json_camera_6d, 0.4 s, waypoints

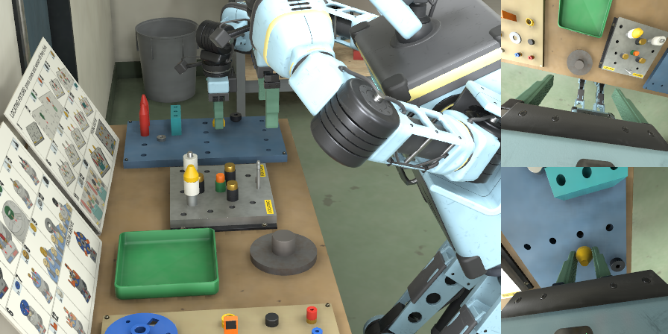R -76 -111 1991, 1 88 47, -8 -46 88, 29. L 30 -104 1436, 0 89 46, -9 -46 88, 110. Base. Camera 855, 0 -89 -46
{"right": {"position": [-0.076, -0.111, 1.991], "rotation": [-0.997, 0.044, -0.067, -0.080, -0.464, 0.882], "gripper": 0.029}, "left": {"position": [0.030, -0.104, 1.436], "rotation": [-0.996, 0.043, -0.076, -0.087, -0.462, 0.882], "gripper": 0.110}, "base": [0.000, 0.000, 0.000]}

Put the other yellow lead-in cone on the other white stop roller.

{"right": {"position": [-0.106, -0.083, 1.837], "rotation": [-0.997, 0.040, -0.071, -0.082, -0.462, 0.883], "gripper": 0.000}, "left": {"position": [0.030, -0.104, 1.436], "rotation": [-0.996, 0.043, -0.075, -0.087, -0.463, 0.882], "gripper": 0.110}, "base": [0.000, 0.000, 0.000]}
